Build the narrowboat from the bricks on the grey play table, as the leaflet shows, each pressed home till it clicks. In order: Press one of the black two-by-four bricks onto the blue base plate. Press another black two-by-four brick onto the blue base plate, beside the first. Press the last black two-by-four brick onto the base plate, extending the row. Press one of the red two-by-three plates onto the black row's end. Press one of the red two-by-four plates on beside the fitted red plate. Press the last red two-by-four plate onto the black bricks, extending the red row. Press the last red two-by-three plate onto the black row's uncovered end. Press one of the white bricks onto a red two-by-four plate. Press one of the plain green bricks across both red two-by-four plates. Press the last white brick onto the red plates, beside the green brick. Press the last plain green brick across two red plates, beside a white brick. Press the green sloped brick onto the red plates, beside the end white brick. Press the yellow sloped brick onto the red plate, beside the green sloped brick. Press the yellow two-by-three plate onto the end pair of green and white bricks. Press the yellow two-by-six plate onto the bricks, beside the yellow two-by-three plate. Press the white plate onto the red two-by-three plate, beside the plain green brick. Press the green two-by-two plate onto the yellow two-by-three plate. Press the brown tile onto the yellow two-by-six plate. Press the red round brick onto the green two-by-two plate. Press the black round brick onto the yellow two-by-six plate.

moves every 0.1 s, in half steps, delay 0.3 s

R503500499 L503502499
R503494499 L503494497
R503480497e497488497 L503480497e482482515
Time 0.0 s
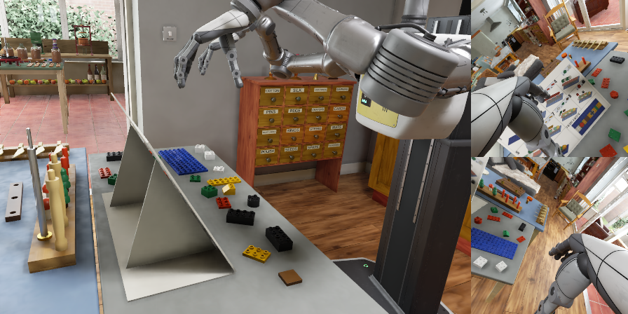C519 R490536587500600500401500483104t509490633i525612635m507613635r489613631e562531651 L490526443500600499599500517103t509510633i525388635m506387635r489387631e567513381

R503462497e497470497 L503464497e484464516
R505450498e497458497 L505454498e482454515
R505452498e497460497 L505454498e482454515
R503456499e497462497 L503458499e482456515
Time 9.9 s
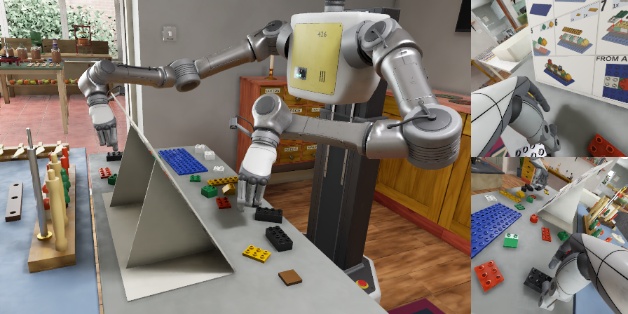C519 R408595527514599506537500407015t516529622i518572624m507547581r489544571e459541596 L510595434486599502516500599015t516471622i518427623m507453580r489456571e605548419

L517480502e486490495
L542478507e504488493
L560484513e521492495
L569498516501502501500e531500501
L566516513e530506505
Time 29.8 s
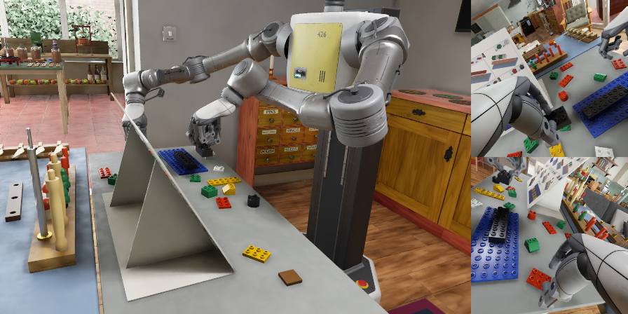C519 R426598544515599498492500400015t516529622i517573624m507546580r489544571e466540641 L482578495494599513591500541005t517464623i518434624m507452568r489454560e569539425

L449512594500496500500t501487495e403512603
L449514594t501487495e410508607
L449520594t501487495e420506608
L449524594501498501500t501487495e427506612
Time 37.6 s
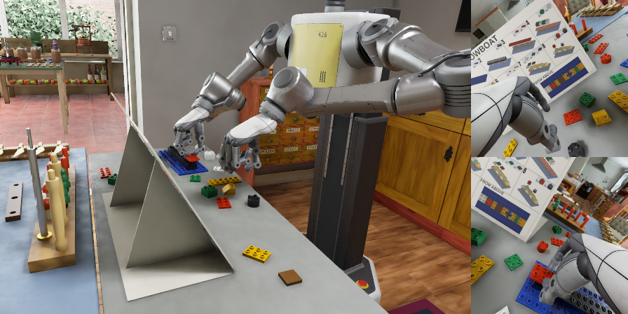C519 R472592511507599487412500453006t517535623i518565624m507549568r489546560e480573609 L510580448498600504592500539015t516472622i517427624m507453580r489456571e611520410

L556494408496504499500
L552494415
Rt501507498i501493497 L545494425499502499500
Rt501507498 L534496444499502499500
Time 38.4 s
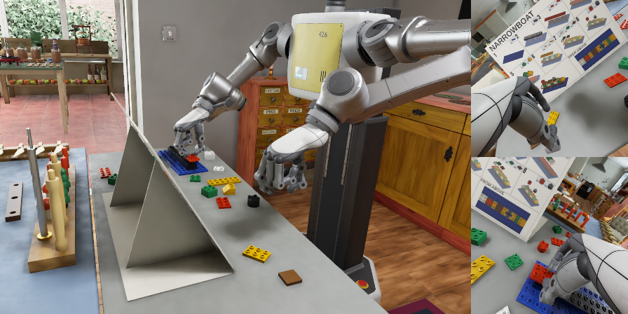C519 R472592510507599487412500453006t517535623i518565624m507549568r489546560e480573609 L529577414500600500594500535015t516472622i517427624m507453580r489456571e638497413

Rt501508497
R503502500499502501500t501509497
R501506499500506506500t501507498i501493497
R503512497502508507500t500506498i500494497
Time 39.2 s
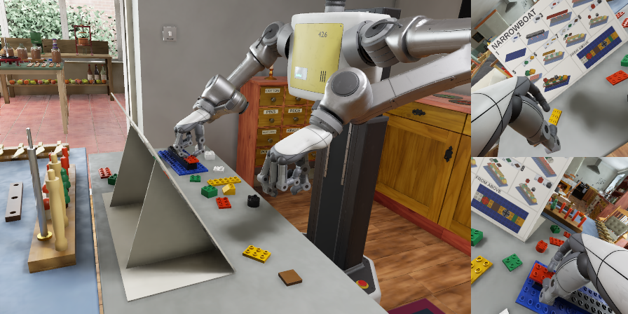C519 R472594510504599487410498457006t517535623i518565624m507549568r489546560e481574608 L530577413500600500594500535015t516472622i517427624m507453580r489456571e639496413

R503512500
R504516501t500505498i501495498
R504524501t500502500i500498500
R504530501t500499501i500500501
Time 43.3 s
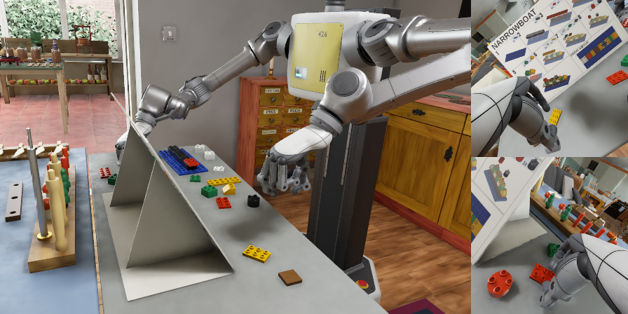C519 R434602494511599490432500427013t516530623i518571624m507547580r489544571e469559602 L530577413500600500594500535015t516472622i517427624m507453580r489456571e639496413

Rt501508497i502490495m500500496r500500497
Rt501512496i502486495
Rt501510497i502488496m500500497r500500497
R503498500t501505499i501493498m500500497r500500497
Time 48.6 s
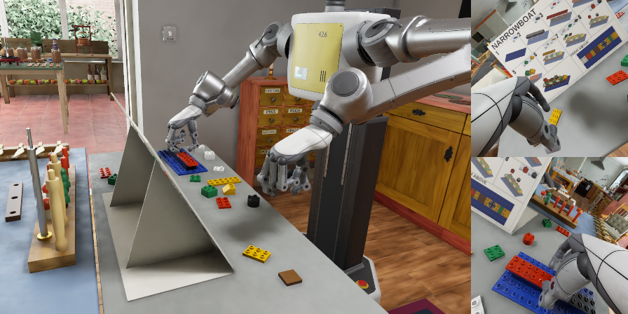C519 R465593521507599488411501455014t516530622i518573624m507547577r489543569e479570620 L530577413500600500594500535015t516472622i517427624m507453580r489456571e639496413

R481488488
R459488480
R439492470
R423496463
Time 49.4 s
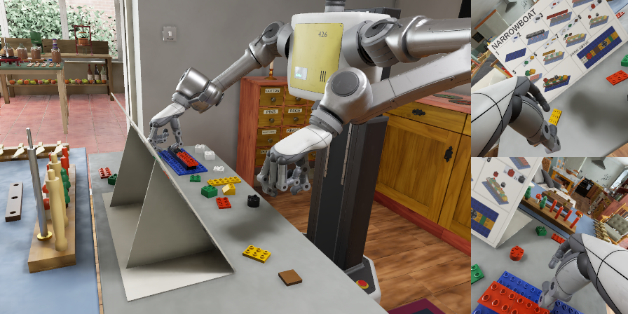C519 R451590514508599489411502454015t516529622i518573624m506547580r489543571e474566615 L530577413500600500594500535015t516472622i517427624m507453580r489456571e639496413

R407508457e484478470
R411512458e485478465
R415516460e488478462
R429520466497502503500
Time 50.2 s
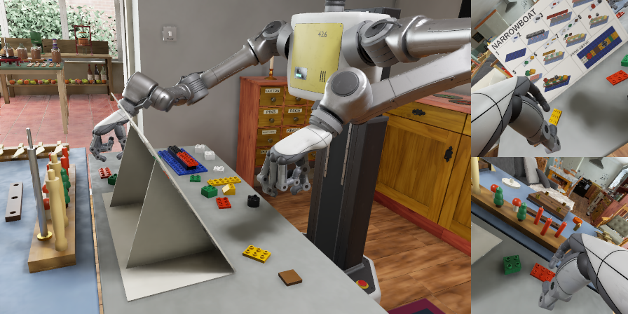C519 R414594497507599487410501456015t516529622i518573624m506547580r489543571e466554596 L530577413500600500594500535015t516472622i517427624m507453580r489456571e639496413

R503506500
R503502500
hold
R503504500
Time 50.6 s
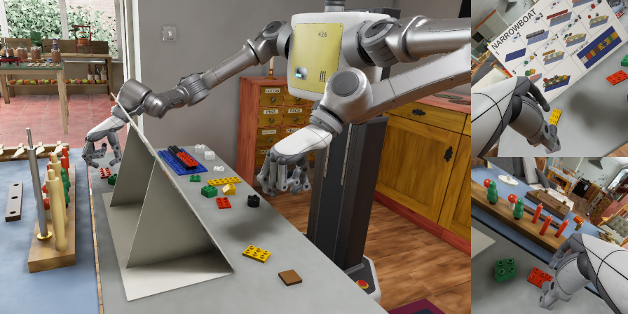C519 R410598495507599487410500456015t516529622i518573624m506547580r489543571e467555593 L530577413500600500594500535015t516472622i517427624m507453580r489456571e639496413

R503516500
R501528499t500502500i499498500
R501524499t501505500i500494500
R503510500
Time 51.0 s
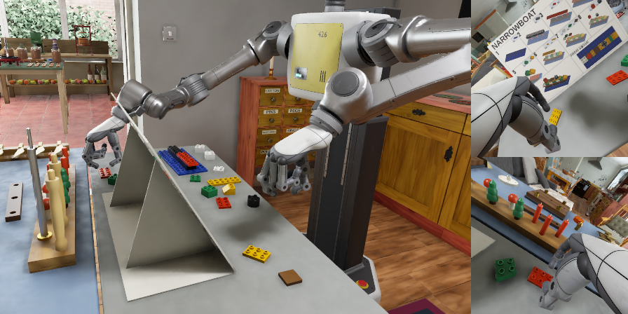C519 R410599495506599487410500456015t516529622i518573624m506547580r489543571e467555593 L530577413500600500594500535015t516472622i517427624m507453580r489456571e639496413

R503502500t501505500i501494499
Rt500501500i500498499
Rt500503499i501495498r500500499
Rt500507497i501491496m500500497r500500497
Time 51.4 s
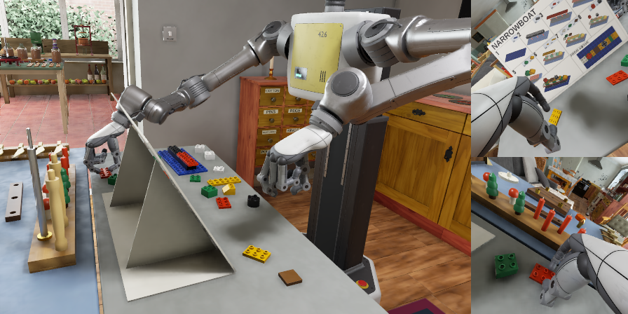C519 R410602495506599487410500456009t517533622i518569624m507547580r489543571e468557592 L530577413500600500594500535015t516472622i517427624m507453580r489456571e639496413

Rt501510497i502488495
Rt501509498i502490496m500500496r500500497
R503498500t500505499i501494498m500500497r500500497 L501502501
R504488501m500500497r500500497 L494506510501502501500
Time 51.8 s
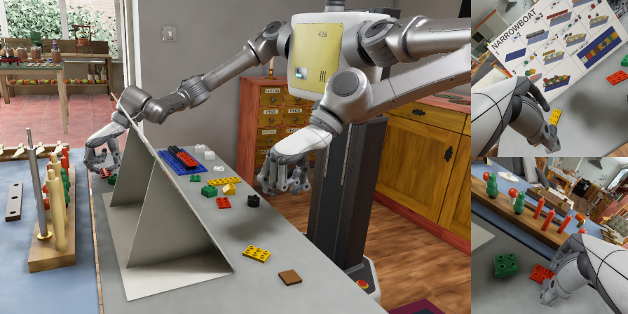C519 R410603495506599487410500456009t517533622i518569624m507547578r489544569e468557592 L530577413500600500594500535015t516472622i517427624m507453580r489456571e639496413

R507474504m500500497r500501497 L486512522
R521468513500498500500m500500497r500501497 L471520539504504501500
R537468528 L459524555506506502500
R556472545t500506498i501493497m500500497r500501498e499506574 L449528567507508504500
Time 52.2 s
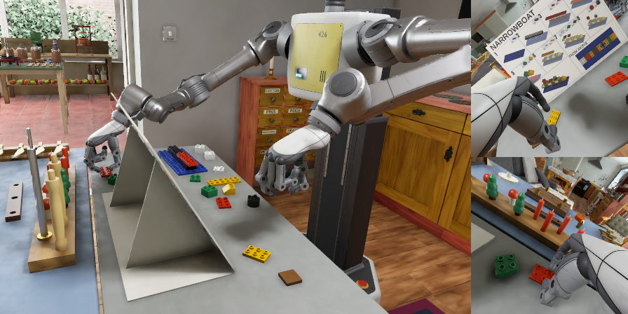C519 R410601496506599487410500456009t517533622i518569624m507547574r489544565e468556593 L529577414500600501594500534015t516472622i517427624m507453580r489456571e639497413

R573476559t500507498i501492497r500501498e504510589 L445530574507508504500
R583480566501498499500t501508497i502491496m500501498r500501498 L442532577509508502500
R586484569t501510497i502490496m500501498r500501498 L442534577509508502500e412564494
R586488569501498499500t501511496i502488495 L444536576509508502500e412566499
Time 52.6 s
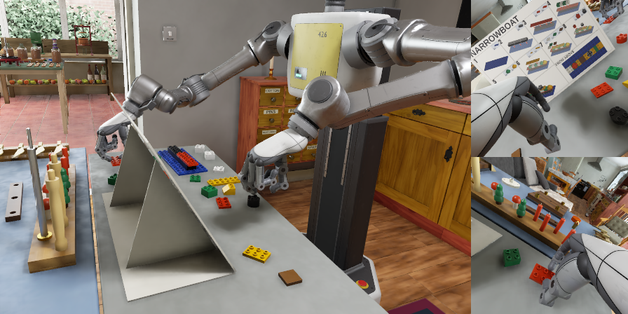C519 R419594503506599486410499456009t517533622i518569624m507547570r489545562e467557601 L519582427499600505595500530015t516472622i517427624m507453580r489456571e631505411

R589492568501496499500t501512496i502487494m500501499 L446540573507508504500e415566505
R590494570t501512496 L454542561507506504500
R589496568t501512496 L463540547506504502500
R580500563t501512496 L480538528
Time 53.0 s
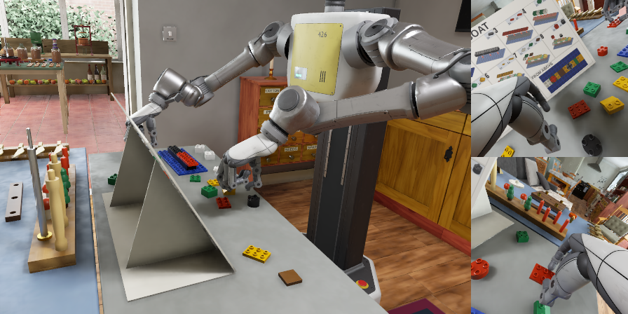C519 R436591517506599486411499455009t517533622i518569624m507548568r489546560e470560617 L507589443498599511597499524015t516472622i517427624m507453580r489456571e617518410

R571504555501498499500e530500575 L494532513501502501500
R553506539 L500520503
R534510522
R516510509t501510497i502489495
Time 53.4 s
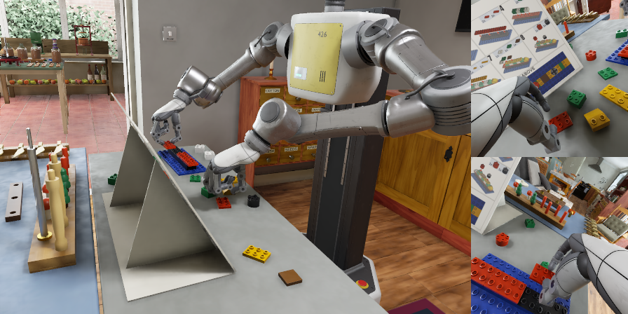C519 R452590531506599486411499454010t517533622i518569624m507549568r489546560e477564632 L500597452497599514598500522015t516472622i517427624m507453580r489456571e608528412

R506508502t500506498i501492497
Rt500505498i501494497
R504502498501500499500r500500501
Rm500500501
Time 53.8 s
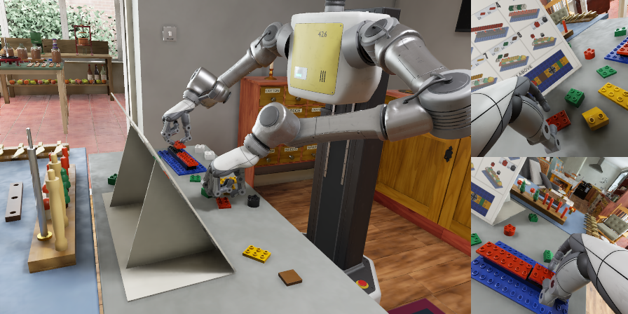C519 R458591536506599486412499453010t517533622i518569624m507549568r489546560e480565638 L500598453497599514598500521015t516472622i517427624m507453580r489456571e607530412

Ri501494498
R503502497
R500510494503502500500
R498516493503504500500
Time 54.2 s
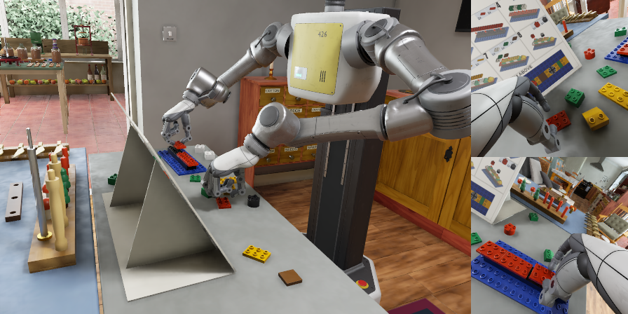C519 R458591536507599487412500453010t517533622i518569624m507549568r489546561e480565638 L500598452497599514598500521015t516472622i517427624m507453580r489456571e607530412

R501516493503504500500
R503512497
R504508498
R504506498
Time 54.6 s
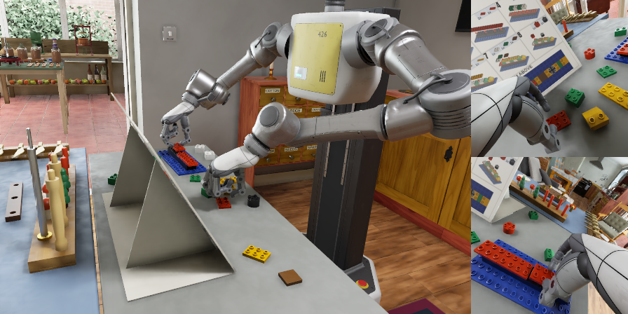C519 R458593535507599488411501455010t517533622i518569624m507549569r489546561e480565637 L500598452497599514598500521015t516472622i517427624m507453580r489456571e607530412

R504506496
R503506497
R504510498
R504518501t501504499i501496498
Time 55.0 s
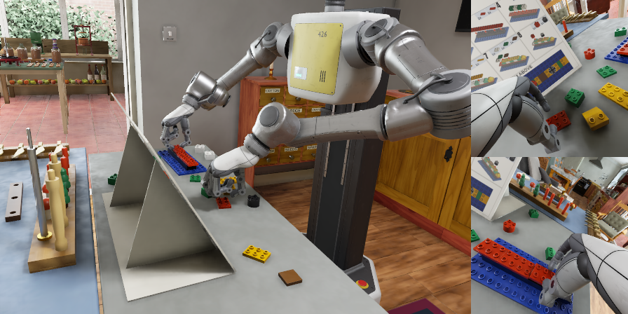C519 R458595535507599489411501455010t517533622i518569624m507549569r489546561e481566636 L500598453497599514598500521015t516472622i517427624m507453580r489456571e607530412

R507526501t500502500i500498500
R507534501t500500501i500500501
R506532500t500499501
R504526501t500498502i500501500
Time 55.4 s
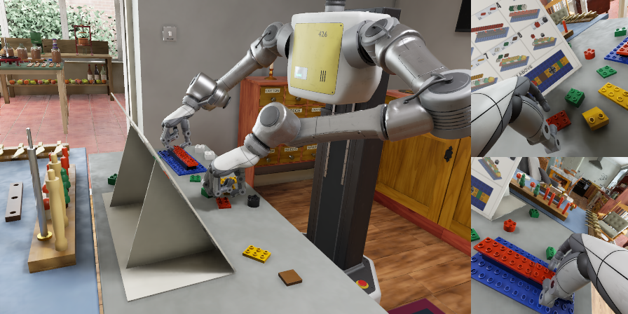C519 R458596535507599488411501455010t517533621i518569624m507549569r489546561e481567636 L500598453497599514598500521015t516472622i517427624m507453580r489456571e607530412

R503512500
R501498499t499495502i499502500
R501494499t498493503i499503501
R501494499
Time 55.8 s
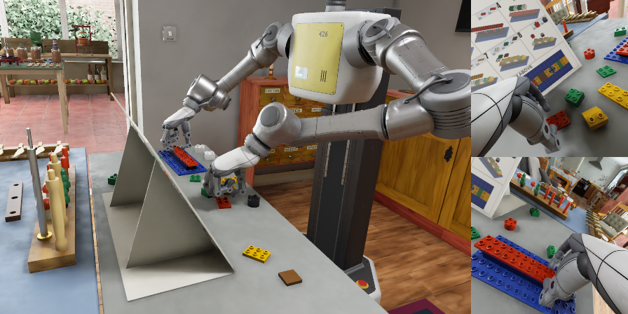C519 R458597535507599488411501455010t517534619i518571624m507549569r489546561e482568636 L500598453497599514598500521015t516472622i517427624m507453580r489456571e607530412

R504494498t499495502i500501500
R504492498
R503486497t500501500m500499505r500498505
R501484499t500503500i500499500m500500506r500499506
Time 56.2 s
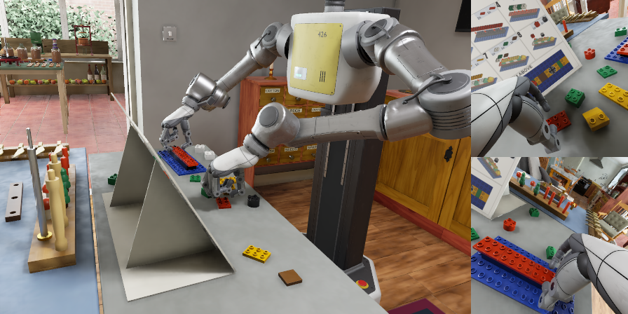C519 R458596535507599489411502455018t516527622i517574624m507549569r489546561e481567636 L499598452497599514598500521015t516472622i517427624m507453580r489456571e607530412

R503490500m500500506r500499506
R503496500m500499506r500499505
Rm500499505r500499504
Rt500500499
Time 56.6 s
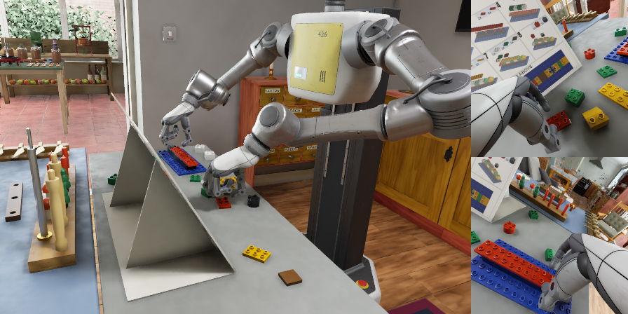C519 R458593535507599489411501455017t516528623i517573624m507548574r489545566e480566635 L500598452497599514598500521015t516472622i517427624m507453580r489456571e607530412

Rm500500502 L501504499
L503518497
L503528497t500498500i500503500
L501524499t501495500i501506500
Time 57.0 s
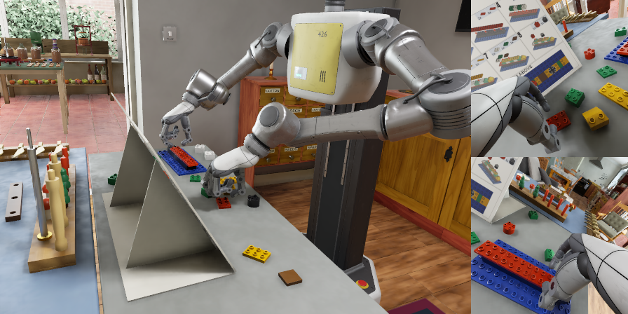C519 R458593535507599489411501455015t516529622i517573624m507547579r489544571e480566635 L500598452497599514598500521015t516472622i517427624m507453580r489456571e607530412

L503512500t501495500
L503506500t501495500i501506500
Lt501495500i501506500
Lt501495500i501506500
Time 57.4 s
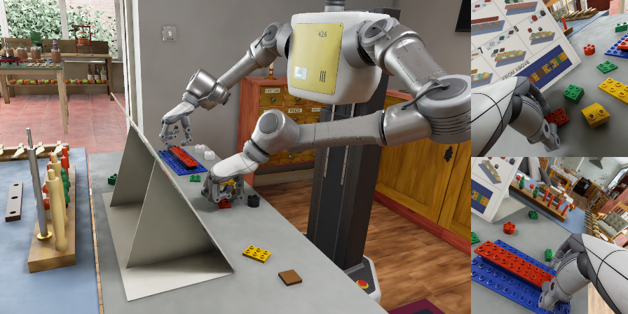C519 R458593535507599489411501455015t516528622i517573624m507547580r489544571e480566635 L499602452497599515598500521010t517469622i518431624m507453580r489456571e607533413

Lt500497499i500503499
Lt501494498i501505497m500500498r500500498
Lt501494497m500500497r500500497
R503498500 L501500499t501491498i501508497m500500496r500500497
R499490504500496500500 L501486499t501491497i501508497m500500497r500500497
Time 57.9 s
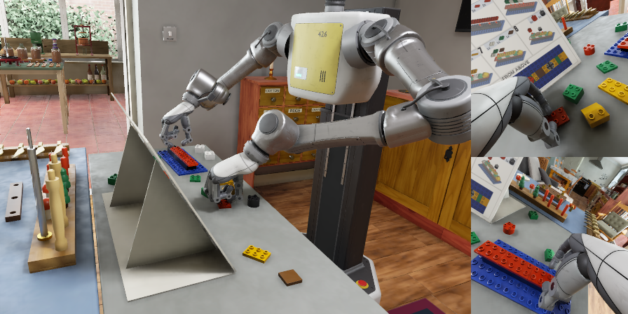C519 R458593535507599489411501455015t516528622i517573624m507547580r489544571e480566635 L500602452497599514598500521006t517466623i519435625m507453580r489456571e607533413

R494480510500492500500e490468539 L500468503t501490497i501509496m500500497r500499497
R483474525501486501500 L495450514t501490497i502510496m500500497
R474472538503478503500 L486440533500498500500t501492497i502509496m500500497r500499497
R465474552504470504500 L474440557500494500500t501493498i502507497m500500497r500499497e429494504
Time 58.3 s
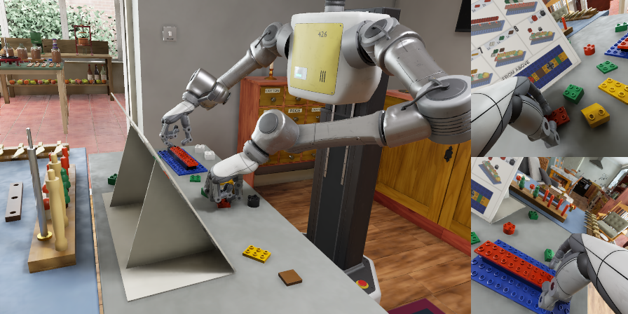C519 R458592535507599489411501454015t516528622i517573624m507547580r489544571e480565636 L499601452497599514598500521005t517465623i518435625m507453576r489456567e607532413

R461476559504466504500 L463446577500494500500t501492497i501508496m500500497r500499497e406506513
R460478560504464504500 L456458589500494500500t501491497i501509496m500499497r500499498e387516522
R460480560504464504500 L454468593500492500500t501490496i501511495r500499498
R460482560503464505500 L455474596500492500500t501489496m500499498
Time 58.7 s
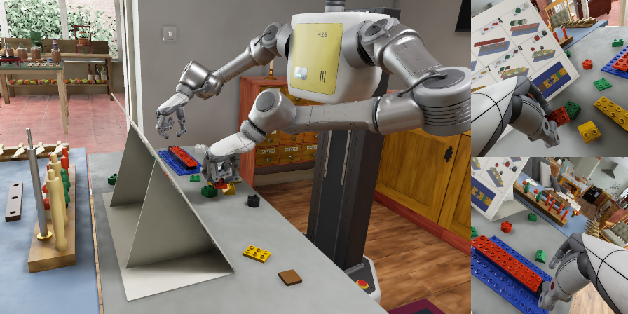C519 R452587543507599492419501442015t516528622i517573624m507547580r489544571e477555646 L496590459497599514597500523005t517465623i519435625m507453572r489455563e602529412

R460480560503464505500 L455480599500492500500t501487496i502513494
R458480562503464505500 L453486600500492500500t501486495i502514493e368526564
R460482560502466504500 L452490599500492500500t501486495i503514493e368518573
R463484553502470504500 L452494599499492501500t501486495e373518582
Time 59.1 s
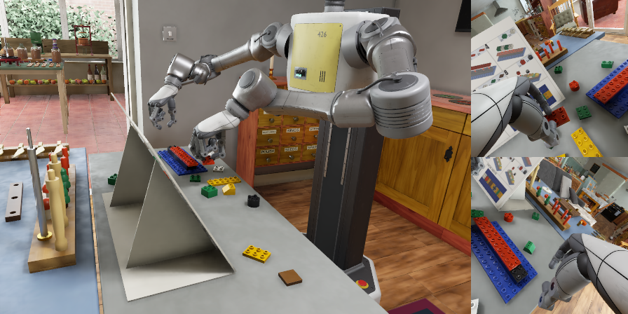C519 R443582556505600497437501422015t516528622i517573624m507547580r489544571e477537662 L486582479496599514596500529005t517465623i518435625m507452569r489454561e583533417

R470484546502472504500 L452498599500492503500t501486495e381520592
R478488534502478504500 L453502600501492501500t501486495e388518599
R487492523500486503500 L453504600500492500500t501486495e394514607
R496498510 L453508600500492500500t501486495e400510612
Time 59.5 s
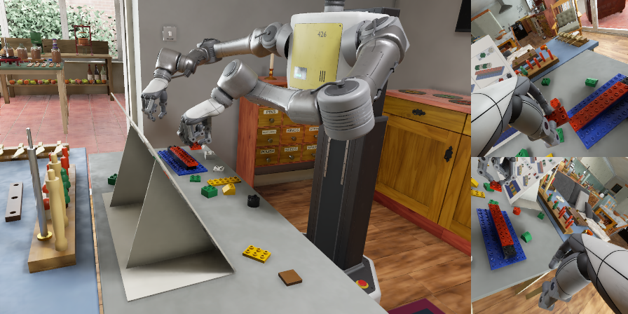C519 R434578569502600500458500409015t516528622i517573624m507547580r489544571e479519671 L476579500495599514594500534005t517465623i519435625m507452568r489454561e560538429

L453512598500492503500t501486495e410508616
L455520596500492503500t501486495e422510618
L454524593501492501500t501486495e432508622
L462534582501492501500t501486495e447510614
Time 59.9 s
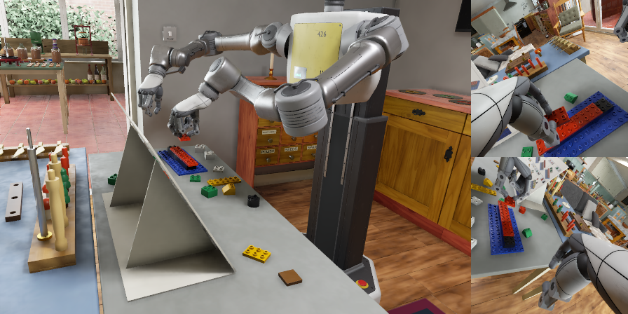C519 R430576575500600500469500405015t516528622i517573624m507547580r489544571e480512673 L465580521495599513592499540005t517465623i519435625m507452568r489454561e542541447

L471538565t501486495
L484538539500498503500t501486495
L494532516t501486495
L500522500t501486495
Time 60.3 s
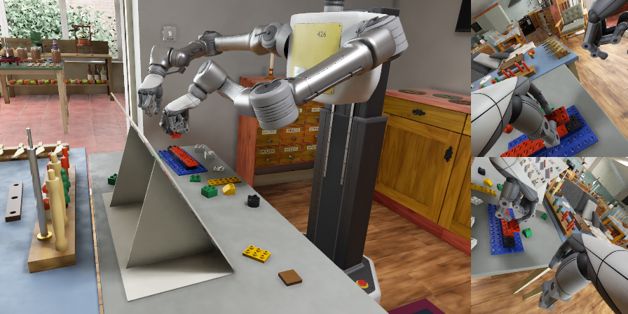C519 R430576575500600500469500405015t516528622i517573624m507547580r489544571e479513673 L455585541494599513589499545005t517465623i519435625m507452568r489454561e530543467

L503512497t501486495
Lt501486495
Lt501486495
hold
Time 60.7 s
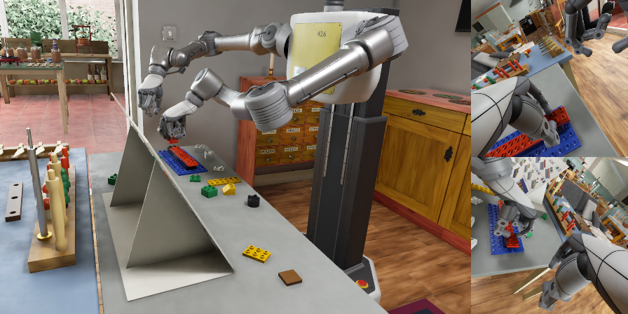C519 R430576574500600500468500405015t516528622i517573624m507547580r489544571e479513673 L453591546493599513589500546005t517465623i519435625m507452568r489454561e529546473

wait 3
R505500497 L504500498
hold
hold
L503500500
hold
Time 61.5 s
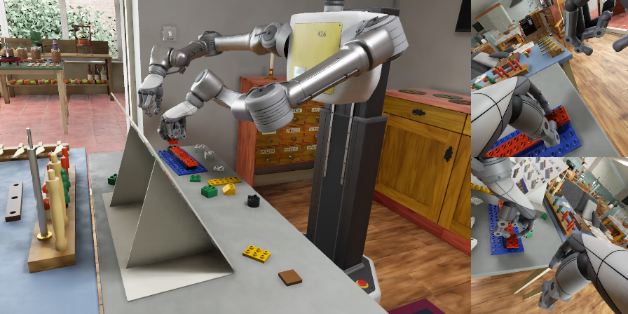C519 R430576574500600500468500405015t516528622i517573624m507547580r489544571e479513673 L453592546493599513589500546005t517465623i519435625m507452568r489454561e529547473

L503500500500498500500
L505506497497490500500
L507512495493486502500
L507512495493490502500
L504510498
L503508497500498500500
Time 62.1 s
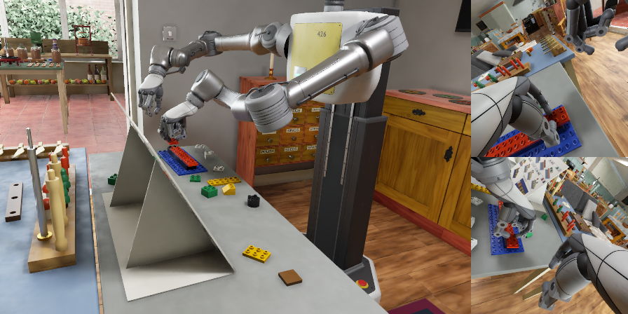C519 R430576574500600500468500405015t516528622i517573624m507547580r489544571e479513673 L453592546492599512587501550005t517465623i519435625m507452568r489454561e529547474

L504506496
L504504496
L504506498
L503510500
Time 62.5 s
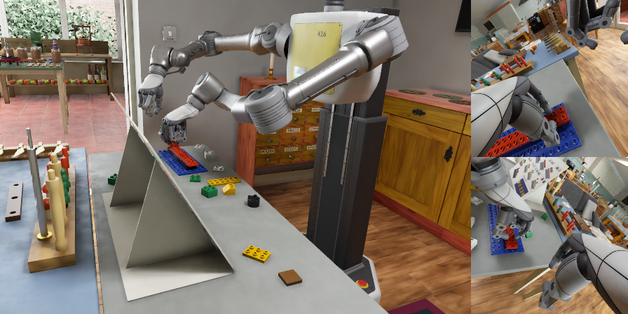C519 R430576574500600500468500405015t516528622i517573624m507547580r489544571e479513673 L453594545491599509585502553005t517465623i519435625m507452568r489454561e529548476

L504516501t501490496i501511495
L504522501t500496499i500504499e490500526
L507528501t500501500i500499500
L506524500
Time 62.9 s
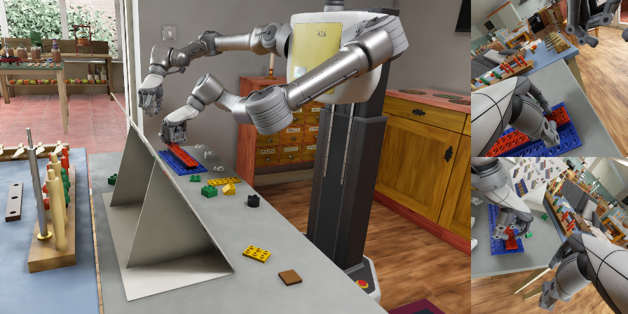C519 R430576574500600500468500405015t516528622i517573624m507547580r489544571e479513673 L453595545491599509585503553005t517465623i519435625m507452568r489454561e530549476

Li500499501
L503510500t499502501i500499501
L501498499t499506502i500495502
L501494499t498510501i499491501m500501505r500502504
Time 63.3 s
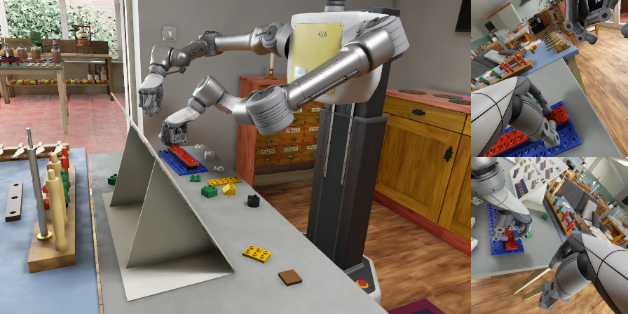C519 R430576574500600500468500405015t516528622i517573624m507547580r489544571e479513673 L453597545490599509585503553006t517465621i519434623m507452568r489454561e530549476

L503494497i498491501m500501506r500501506
L504494498t499506500i499497500m500500506r500501506
L504492498t500499500i500501500m499500506r500501506
L503486500i500502499m499500506
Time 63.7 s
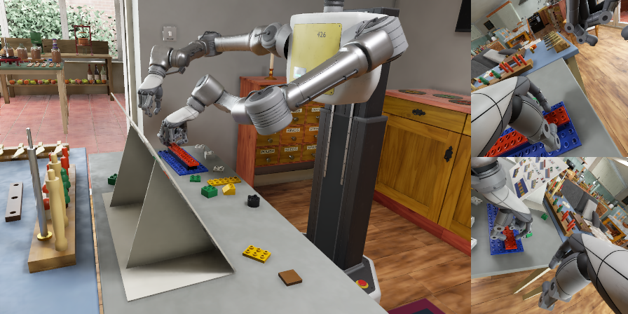C519 R430577574500600500468500405015t516528622i517573624m507547580r489544571e479513673 L453596545491599509585502553016t516472623i518427624m507452571r489455563e529549476

L501484499t501497499r500501503
L503488500t500498500m500500502
Lt500499500i500501500r500500501
hold
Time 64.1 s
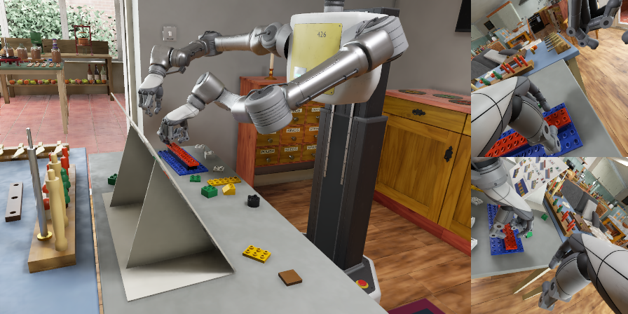C519 R430576574500600500468500405015t516528622i517573624m507547580r489544571e479513673 L453593545491599509585502553017t516473623i518426624m506453579r489456570e529548475

hold
L511492497500504500500
L527482494501508501500
L553480488503516500500e503490479
L578488484501522499500e513496464
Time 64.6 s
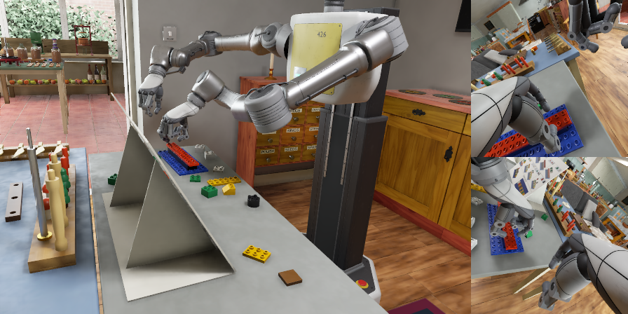C519 R430576574500600500468500405015t516528622i517573624m507547580r489544571e479513673 L453592545491599509585502553015t516472622i518427624m507453580r489456571e529548475

L597498482501528499500e524502452
L605506481503532497500
L595516483503530497500
L576524487503524497500
